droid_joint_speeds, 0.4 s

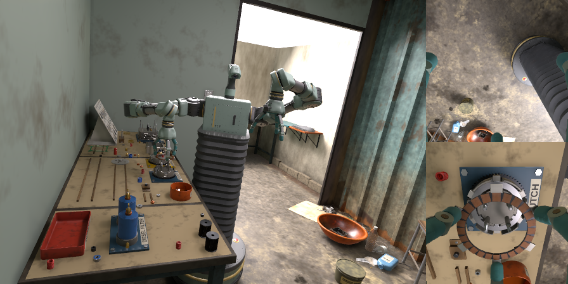R joints 77 61 -71 129 -133 123 120, 379 -277 129, 0 1 -100, 9 100 1, 94, tips 0 -54 146, 48 28 147, -48 28 147. L joints 123 37 -100 89 -108 125 -81, 495 216 343, 0 0 -100, 0 -100 0, 142, tips 0 82 147, 71 -41 147, -71 -41 147. Torso joints 392. Base. Camera 1654 51 550, -97 -7 -24, -10 99 13

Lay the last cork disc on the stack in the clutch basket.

[-0.22, -0.01, -0.05, -0.02, -0.13, -0.19, 0.07, 0.44, 0.000, 0.000, 0.000, 0.000, 0.000, 0.000, 0.000, 0.000, 0.000, 0.00, 0.00, 0.00, 0.00, 0.00, 0.00, 0.00, 0.00, 0.000, 0.000, 0.000, 0.000, 0.000, 0.000, 0.000, 0.000, 0.000, 0.000, 0.000, 0.000, 0.000]
